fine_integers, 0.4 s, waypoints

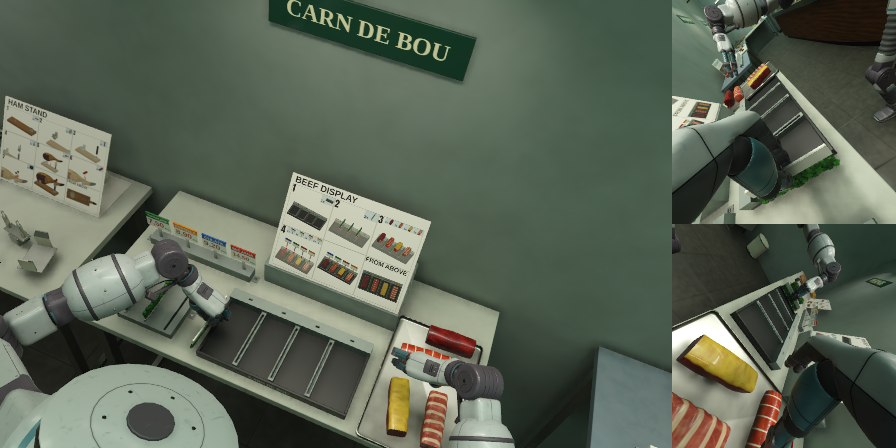R 683 -305 142, 51 2 -86, -4 100 1, 119, tips 21 -14 152, 30 130 154, 6 130 155. L 589 291 72, 12 8 -99, -5 100 7, 1, tips 21 -45 153, 29 -65 155, 6 -68 154. Base. Camera -109 -258 1492, 63 20 -75, 41 -90 11
68348,-30470,14221,-498,26108,212,11900,2131,-1360,15191,2994,12960,15360,576,13026,15451,58917,29143,7204,-757,30138,1120,82,2095,-4495,15288,2923,-6466,15495,632,-6768,15431,0,0,0

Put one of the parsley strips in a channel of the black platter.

68344,-30474,14214,-497,26108,213,11900,2124,-1353,15192,2996,12954,15362,572,13023,15453,58880,29167,12581,-750,30162,1116,0,2237,-5674,14911,2893,-5699,15179,611,-6497,15266,0,-8,2
